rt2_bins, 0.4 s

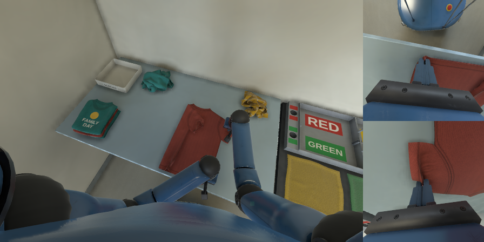R 577 -218 38, 31 -7 -95, 24 97 0, 5. L 287 -76 35, 0 -1 -100, 25 97 -1, 3. Base. Head 6 58. Camera 98 7 848, 53 6 -85, 10 -99 0

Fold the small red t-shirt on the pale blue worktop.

0 128 132 146 125 126 128 238 128 130 136 124 129 128 255 128 128 128 128 128
